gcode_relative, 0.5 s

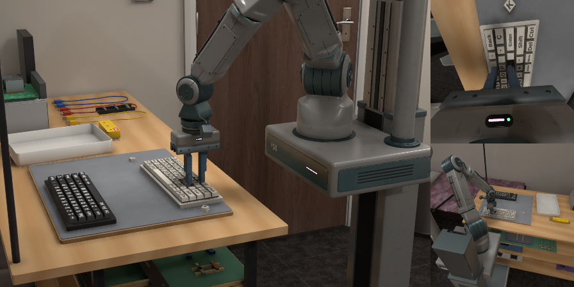R 429 14 50, 1 0 -100, 100 3 1, 23. Base. Camera 988 1480 646, -37 -88 -31, -92 39 0

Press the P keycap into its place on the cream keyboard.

G91 G1 X0.0 Y4.2 Z7.5 A0.0 B0.0 C0.0 S22.7
